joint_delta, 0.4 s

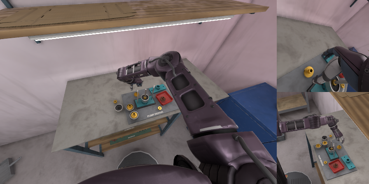R joints 94 3 -128 69 76 -78 130, 583 -48 1010, 0 1 -100, 54 -84 -1, 67, tips 13 -1 105, 20 80 105, 5 79 105, -8 34 55, -17 33 50. Torso joints 808. Base. Head -7 52. Camera 128 -10 1522, 62 -8 -78, -12 -99 0

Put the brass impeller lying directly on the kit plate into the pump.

R449479470450483539511501t500500500i500500500m500500500r500500499l500500500 T498 B500500500
